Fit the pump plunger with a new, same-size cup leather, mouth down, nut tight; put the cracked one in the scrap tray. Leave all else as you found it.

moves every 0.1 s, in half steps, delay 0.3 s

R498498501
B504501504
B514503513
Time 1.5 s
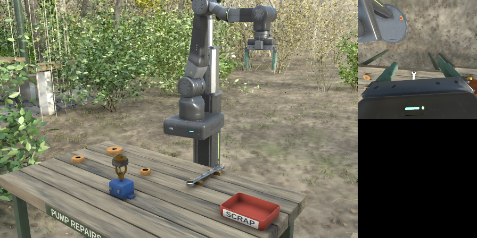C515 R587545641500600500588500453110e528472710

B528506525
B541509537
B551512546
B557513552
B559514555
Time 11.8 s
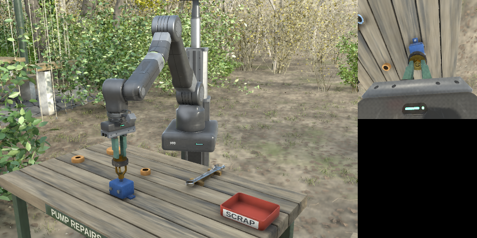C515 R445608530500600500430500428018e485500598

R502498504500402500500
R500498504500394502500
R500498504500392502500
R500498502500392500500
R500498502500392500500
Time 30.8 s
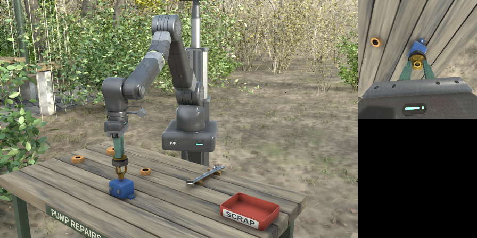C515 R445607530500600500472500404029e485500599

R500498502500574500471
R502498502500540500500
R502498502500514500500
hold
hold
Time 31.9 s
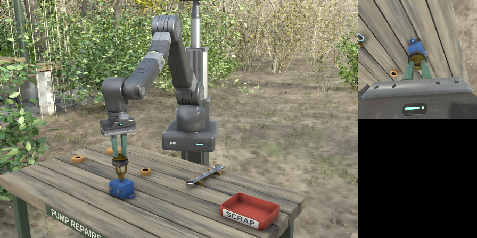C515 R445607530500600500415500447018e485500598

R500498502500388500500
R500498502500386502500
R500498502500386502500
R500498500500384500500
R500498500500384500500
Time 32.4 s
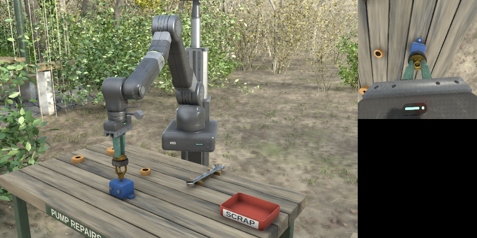C515 R445607530500600500487500401018e485500599

R500498500500386502500
R500496500500386502500
R500496500500386500500
R500496500498386500500
R502496500498384500500
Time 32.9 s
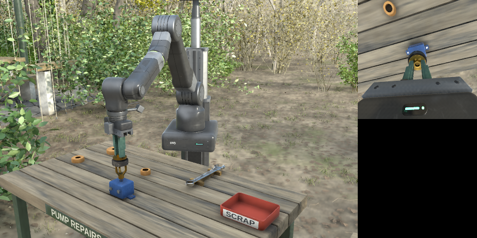C515 R445607530500600500581500441018e485500599

R502496500500384500500
R502496500500386500500
R502496500498386500500
R502496500498386500500
R502496500498386500500
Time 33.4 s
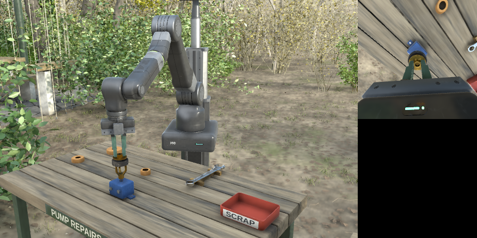C515 R445607530500600500590499543018e485500599

R502496500498384500500
R502496500498384500500
R502496502500386500500
R502494502500386500500
R502494502498388500500
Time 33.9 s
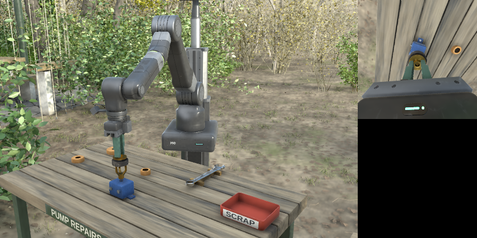C515 R445606530500600500505500600018e485500599

R502494502498404500500
R502494502500426500500
R502494502500458500500
hold
hold
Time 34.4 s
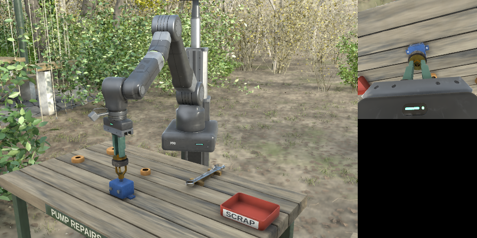C515 R445606530500600500420500560018e486500599

hold
R502494502500500500511
hold
hold
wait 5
R502502502500516500500
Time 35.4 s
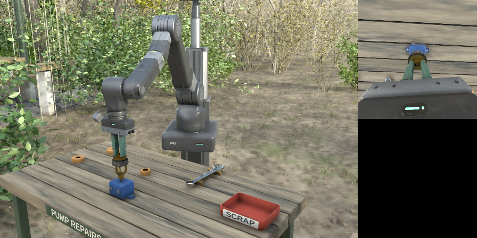C515 R445606530500600500414500550024e486500599

R502500502500544500500
R500500502500572500500
R500500502500596500500
R502500502500610500500
R502498502500614500500
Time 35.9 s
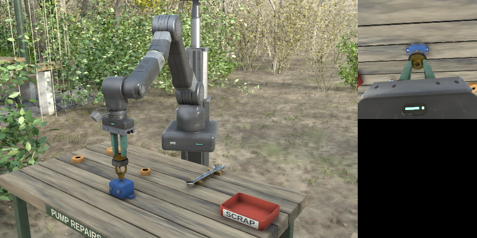C515 R445606530500600500427500568029e486500599

R502498502500614500500
R500498502500614500500
R500498502500614500500
R500498502500614500500
R502500502500614500500
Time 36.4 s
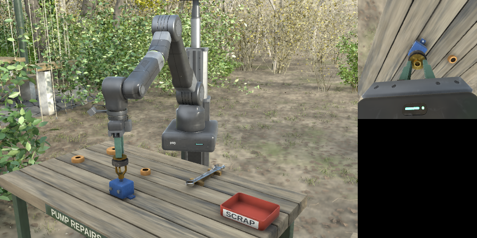C515 R445606530500600500521500598029e485500599

R502500502500614500500
R502498502500614500500
R500498502500614500500
R500498502500614500500
R500500502500614500500
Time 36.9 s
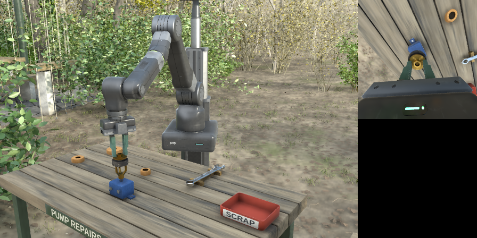C515 R445606530500600500596500529029e485500599

R502500502500614500500
R502498502500614500500
R502498502500614500500
R500498502498614500500
R500500502498614500500
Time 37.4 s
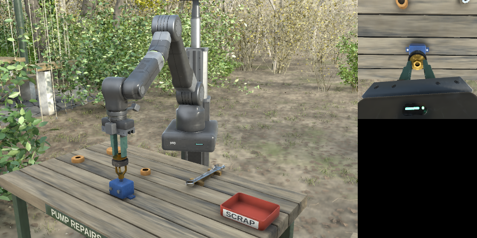C515 R445606530500600500571500430029e485500599

R502498502500614500500
R502498500500614500500
R502498500500616500500
R500500502500604500500
R500500502500586500500
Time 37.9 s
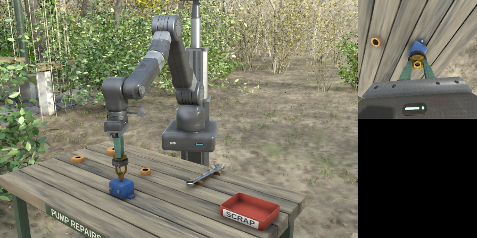C515 R445606530500600500472500404029e486500599

R500498502500558500471
R502498502498526500500
hold
R502498502500500500500
hold
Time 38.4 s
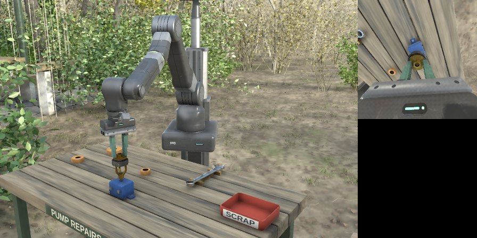C515 R445607530500600500413500450029e485500599

hold
R500498502500484500500
R500498502500456500500
R500498502500426500500
R500496502500402500500
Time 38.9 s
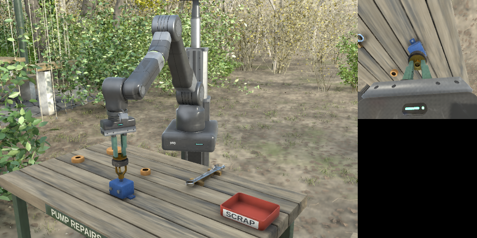C515 R445607530500600500414500450018e485500599

R500496502500390500500
R500496502500384500500
R500496502500384502500
R500496500500384502500
R500496500500384500500
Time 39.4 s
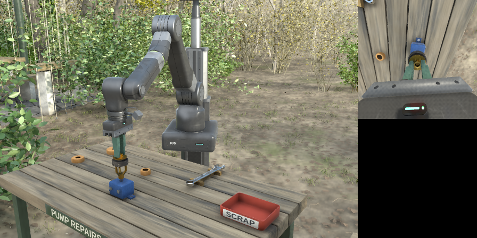C515 R445607530500600500478500403018e485500599

R500496500500384500500
R500494500500384500500
R500494500500384500500
R500494500498384500500
R502494500498382500500
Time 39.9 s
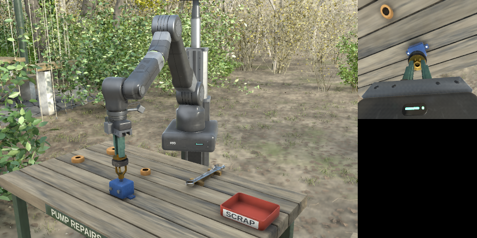C515 R445606530500600500576500435018e485500599

R502494500498382500500
R502494500498384500500
R502494500498384500500
R502492500498384500500
R502492500498384500500
